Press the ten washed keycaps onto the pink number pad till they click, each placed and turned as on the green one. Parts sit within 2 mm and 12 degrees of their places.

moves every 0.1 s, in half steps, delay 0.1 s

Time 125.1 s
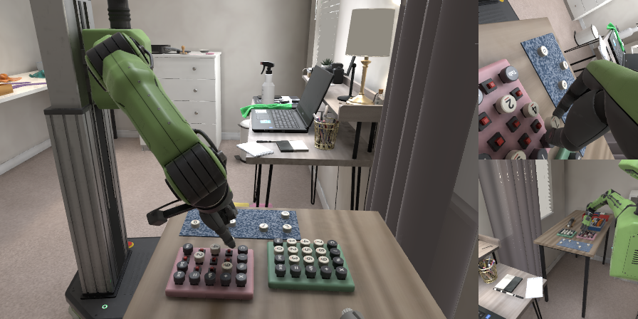C522 R495595388539592508479500598007t514532625i516562626m507545566r490541559e445518409

R500528500e500530500
R500524500e500524500
hold
Rt502505499i501494498
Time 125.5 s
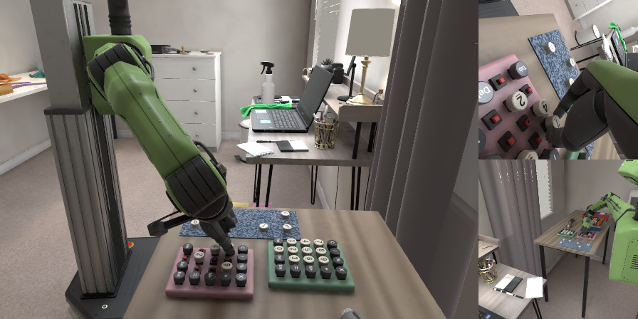C522 R495600387539592508479500598006t514532624i515563626m507544567r490541559e445523409

hold
hold
Rt501507498
Rt500504499i500497499
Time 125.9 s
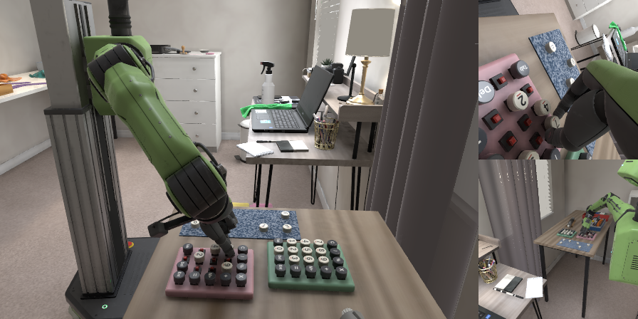C522 R495600387539592508479500598007t515531625i515562625m507544567r490541559e445522409

Rt500501500i500499500
Rt500499500i500501500
Rt500498500i500502500
Rt500497500i500504500
Rt501496500i500504500
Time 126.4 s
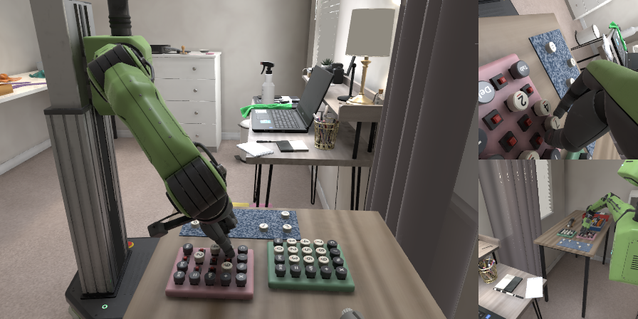C522 R495600388539592508479500598010t515529625i515564625m507544567r490541559e445522409

Rm500500501r500500501
Rt501497500
R500498500t500497500
R500494500501500504500
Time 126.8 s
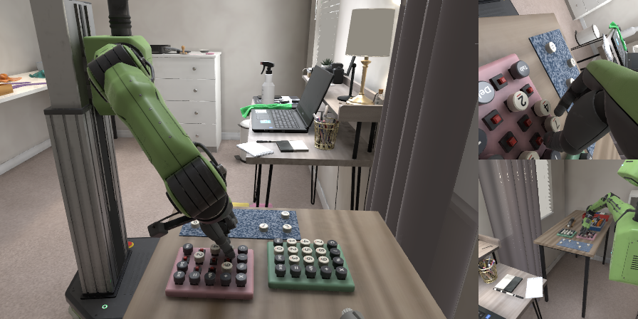C522 R495600388539592509479500598014t515526625i515567625m507544568r490541560e445522409

R502486500500500508500
R504480501501504513500m500500502r500499502
R507478506503510515500i500501500m500499503r500499504
R519480516504520519500m500499503r500499504
